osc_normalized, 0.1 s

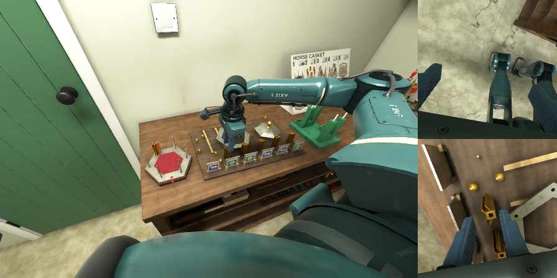R 405 -294 90, 0 0 -100, 97 -24 0, 31. L 304 263 233, 1 0 -100, 0 -100 0, 110. Base. Head -29 43. Camera 101 -41 484, 63 -36 -69, -49 -87 0

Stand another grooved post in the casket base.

[0.004, -0.003, -0.013, -0.006, 0.003, 0.007, 0.44, 0.000, 0.000, 0.000, 0.000, 0.000, 0.000, -1.00, 0.000, 0.000, 0.000, 0.000, 0.000]
